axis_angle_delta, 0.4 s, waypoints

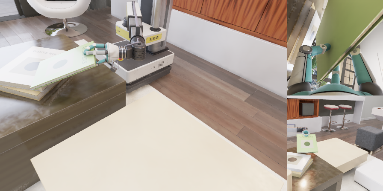R 668 424 293, 87 -50 0, -1 -1 100, 8, tips 0 -21 142, 6 6 143, -4 6 143. Camera 1007 1145 712, -54 -53 -65, -74 67 6

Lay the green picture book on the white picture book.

position: 6.0 -14.7 0.3; rotation: 0.02 0.01 -1.00 18.2; gripper: 2.2; thumb: 0.0 2.5 -1.3; index: -2.9 -1.9 -3.0; middle: 2.7 -1.9 -2.9
